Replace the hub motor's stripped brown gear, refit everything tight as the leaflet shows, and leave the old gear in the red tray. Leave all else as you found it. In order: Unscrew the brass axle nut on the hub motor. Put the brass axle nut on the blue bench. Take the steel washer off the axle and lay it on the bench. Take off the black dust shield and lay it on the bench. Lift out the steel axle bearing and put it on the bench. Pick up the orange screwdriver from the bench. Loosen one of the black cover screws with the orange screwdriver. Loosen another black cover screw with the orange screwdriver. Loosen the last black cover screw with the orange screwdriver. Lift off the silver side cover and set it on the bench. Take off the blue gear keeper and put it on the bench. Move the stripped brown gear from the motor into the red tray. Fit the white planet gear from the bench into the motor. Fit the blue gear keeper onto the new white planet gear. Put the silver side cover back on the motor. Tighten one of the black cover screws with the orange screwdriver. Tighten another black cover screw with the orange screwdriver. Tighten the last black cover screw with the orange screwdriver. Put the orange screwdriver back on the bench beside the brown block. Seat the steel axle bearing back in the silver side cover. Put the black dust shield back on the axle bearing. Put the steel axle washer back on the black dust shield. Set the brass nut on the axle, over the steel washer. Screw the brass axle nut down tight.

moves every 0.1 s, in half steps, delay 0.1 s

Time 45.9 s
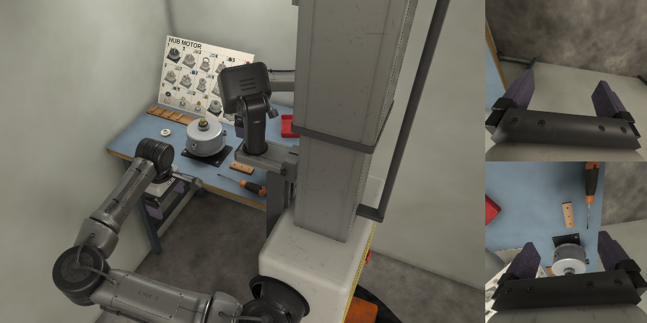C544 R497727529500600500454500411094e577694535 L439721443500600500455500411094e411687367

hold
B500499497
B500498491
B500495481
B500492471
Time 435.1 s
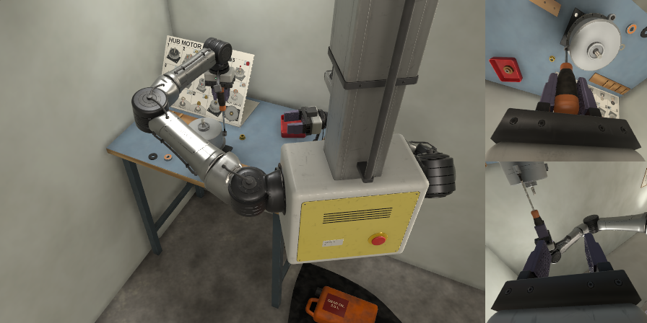C544 R528728536400500490510500400056e645753508 L473717560500600500413500550029e429677492

L501506499500616500500e499510501
L501504499501616501500
L501504499501616501500
L499504499500616500500e499508501
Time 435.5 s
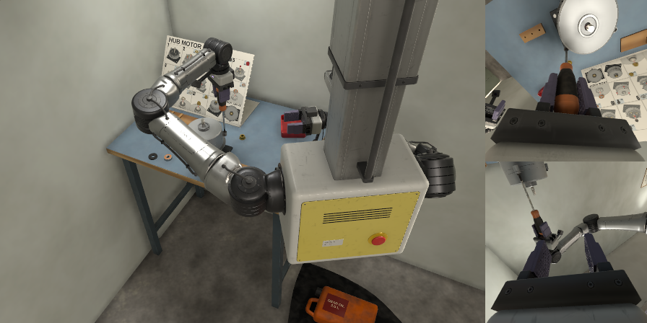C544 R528728536400500490510500400056e645753508 L474717560500600500469500595029e428679492

L499504499501618499500
L499504499501618499500
L501504499501618501500e497506497
L501504499501620501500
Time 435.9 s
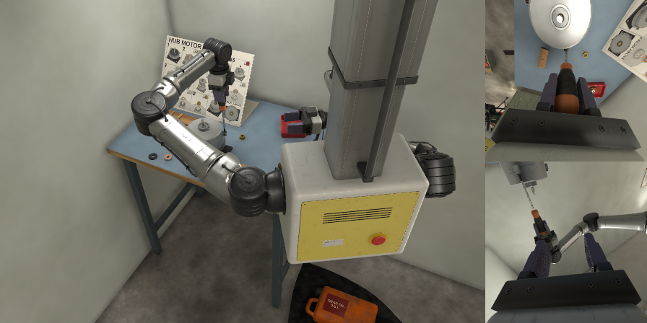C544 R528728536400500490510500400056e645753508 L473717559500600500557500582029e428681492

L500504500500620500500
L499504499500612500500e499508501
L500504500501574499500
L500504500501534499500
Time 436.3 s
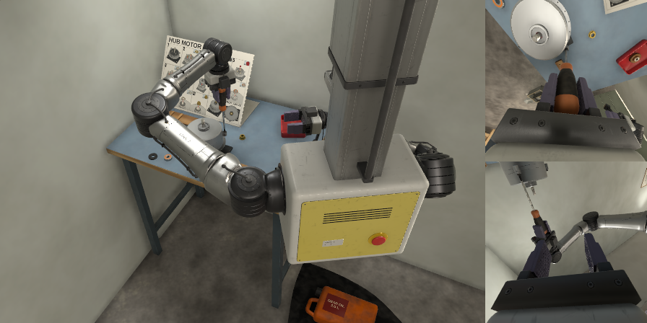C544 R528728536400500490510500400056e645753508 L473717559500600500595500530029e428682492

L500504500500512500500
hold
hold
L501504499500502500500
L501504499500498500500
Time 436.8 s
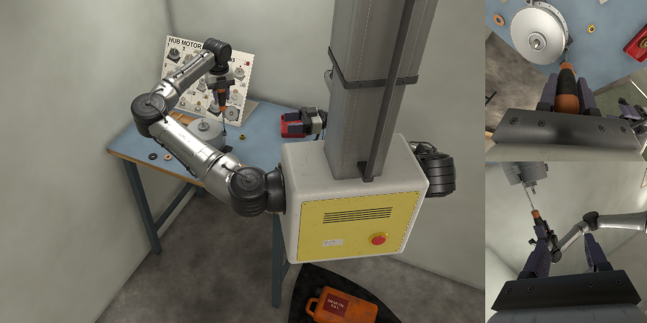C544 R528728536400500490510500400056e645753508 L473717559500600500597500525029e428682492

L501500499
L500496500
L500488500
L500476500
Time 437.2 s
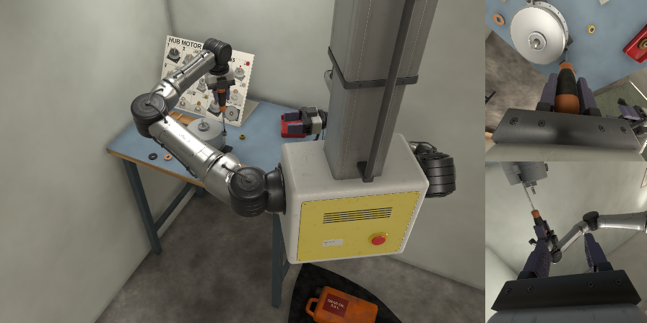C544 R528728536400500490510500400056e645753508 L473717559500600500597500525029e428682492

L501464501
L503466500500494500500
L511472494500462500500e504480498
L518484486500426500500e503480497
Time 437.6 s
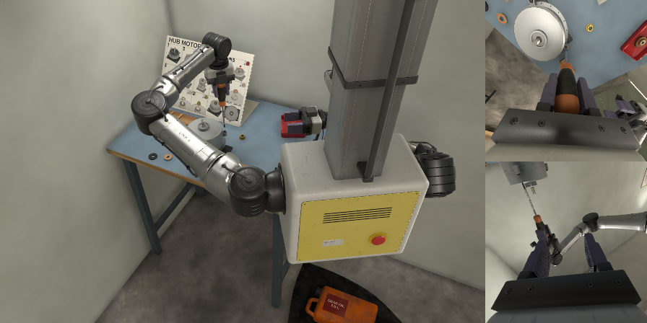C544 R528728536400500490510500400056e645753508 L474710559500600500596500529029e429679492

L533496479500402500500e501484496
L544506472500392500500e503490500
L552512466500390500500e504490501
L556516462499388499500e504490501
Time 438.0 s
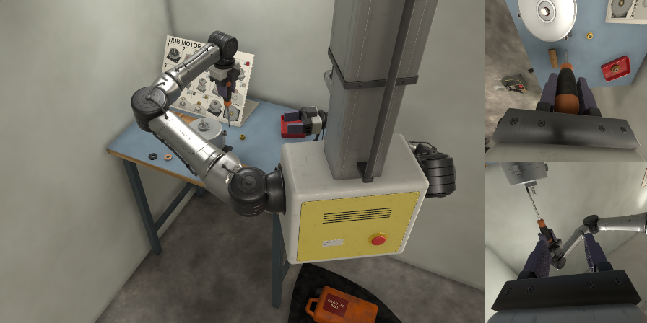C544 R528728536400500490510500400056e645753508 L481710554500600501553500585029e429676492

L559518462499388499500
L560520460499388499500
L563522460499388499500e515488511
L560524460500388500500e516486512
